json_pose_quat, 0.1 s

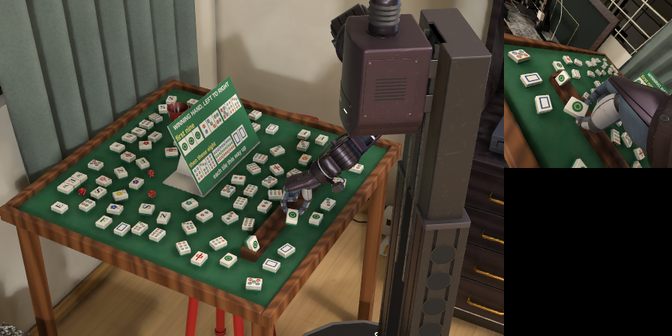R 215 -77 94, 15 2 -99, 97 -18 14, 14, tips 13 20 104, 13 55 105, 6 37 56, -8 34 50, -18 33 46. Base. Camera 476 1558 1367, -8 -82 -57, -100 10 0
{"arm": {"position": [0.215, -0.077, 0.094], "rotation": [0.039, 0.766, 0.639, 0.064], "gripper": 0.014, "thumb": [0.013, 0.020, 0.104], "index": [0.013, 0.055, 0.105], "middle": [0.006, 0.037, 0.056], "ring": [-0.008, 0.034, 0.050], "little": [-0.018, 0.033, 0.046]}, "base": [0.000, 0.000, 0.000]}

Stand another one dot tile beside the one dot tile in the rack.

{"arm": {"position": [0.230, -0.069, 0.102], "rotation": [0.122, 0.675, 0.727, 0.020], "gripper": 0.000, "thumb": [0.015, 0.038, 0.099], "index": [0.015, 0.039, 0.099], "middle": [0.006, 0.037, 0.054], "ring": [-0.008, 0.034, 0.048], "little": [-0.018, 0.034, 0.044]}}
